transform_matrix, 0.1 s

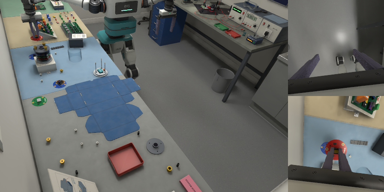R 97 -715 141, -1 -1 -100, -2 100 -1, 17. L 490 155 234, 0 0 -100, 0 -100 0, 128. Base. Camera 1681 -834 948, -59 44 -68, 51 85 11
right matrix: -1.000 -0.016 -0.005 0.097 -0.016 1.000 -0.008 -0.715 0.005 -0.008 -1.000 0.141; gripper: 0.017
left matrix: 1.000 0.001 -0.001 0.490 0.001 -1.000 0.001 0.155 -0.001 -0.001 -1.000 0.234; gripper: 0.128
base: 0.000 0.000 0.000

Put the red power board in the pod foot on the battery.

right matrix: -1.000 -0.025 -0.001 0.139 -0.025 1.000 -0.001 -0.681 0.001 -0.001 -1.000 0.152; gripper: 0.000
left matrix: 1.000 0.001 0.000 0.491 0.001 -1.000 -0.001 0.155 0.000 0.001 -1.000 0.235
